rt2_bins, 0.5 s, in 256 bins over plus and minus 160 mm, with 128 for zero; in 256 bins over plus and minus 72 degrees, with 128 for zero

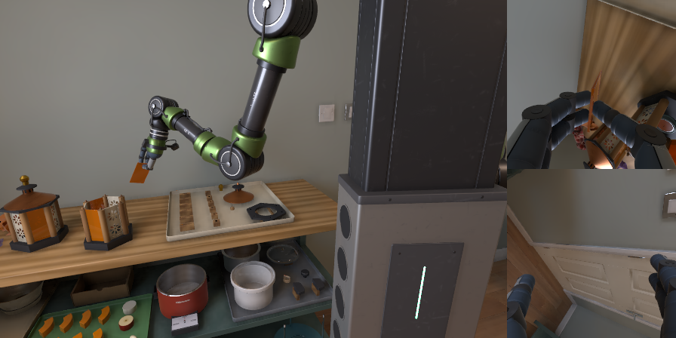R 476 -258 247, 84 -8 -54, 53 -5 84, 126, tips 0 -75 146, 12 74 147, -12 74 147. L 388 702 227, 43 58 -69, -69 -28 -67, 0, tips 0 9 145, 12 -7 146, -12 -7 146. Base. Camera -594 288 487, 96 1 -29, 0 -100 -3

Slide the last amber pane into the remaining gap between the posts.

0 128 128 128 128 128 128 0 128 128 128 128 128 128 128 128 128 80 147 147 93 176 41 255 128 128 128 128 128 128 128 128 128 128 128 128
